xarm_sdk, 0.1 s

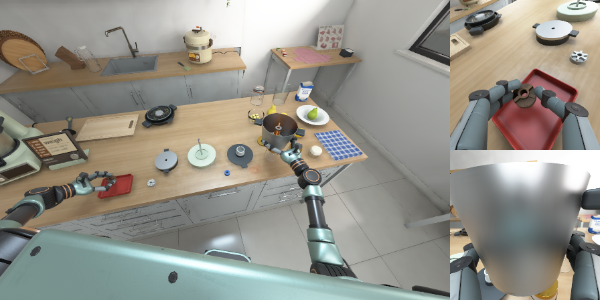R 651 -172 227, 89 45 0, 45 -89 0, 126, tips 0 -75 145, 12 69 147, -12 66 147. L 398 641 70, 72 -31 -62, -52 -83 -19, 27, tips 0 24 146, 12 -15 145, -12 -26 147. Base. Head 8 52. Camera 129 12 763, 61 9 -79, 14 -99 0
right.set_servo_cartesian([650.5, -171.5, 227.4, 114.0, -89.9, 92.8])
right.set_gripper_position(847)
right.move_thumb(0.0, -75.2, 144.6)
right.move_index(11.5, 69.0, 147.4)
right.move_middle(-11.5, 66.1, 147.5)
left.set_servo_cartesian([398.2, 641.4, 69.8, -162.8, -49.5, -45.2])
left.set_gripper_position(183)
left.move_thumb(0.0, 23.9, 145.5)
left.move_index(11.5, -15.0, 145.2)
left.move_middle(-11.5, -25.7, 147.1)
base.move(0.0, 0.0, 0.0)
head.move(8.0, 52.0)

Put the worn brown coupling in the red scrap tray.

right.set_servo_cartesian([650.0, -171.4, 229.0, 17.0, -89.8, 189.8])
right.set_gripper_position(745)
right.move_thumb(0.0, -30.9, 150.4)
right.move_index(11.5, 23.2, 150.3)
right.move_middle(-11.5, 34.2, 150.5)
left.set_servo_cartesian([397.1, 640.8, 64.6, -162.7, -49.5, -45.3])
left.set_gripper_position(78)
left.move_thumb(0.0, 16.9, 143.5)
left.move_index(11.5, -15.4, 145.2)
left.move_middle(-11.5, -14.7, 144.1)
